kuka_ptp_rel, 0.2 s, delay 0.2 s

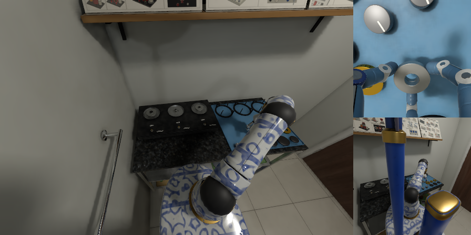R joints 54 57 4 65 -5 58 -80, 430 -471 60, 0 -1 -100, 86 51 -1, 48, tips 0 -33 146, 28 16 146, -28 16 146. Torso joints 580. Base. Camera 17 140 761, 64 -8 -76, -13 -99 0

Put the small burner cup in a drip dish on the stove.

PTP_REL {A1 -4.86, A2 -3.95, A3 0.11, A4 5.80, A5 0.00, A6 -1.78, A7 5.26}
GRIP(33.8)
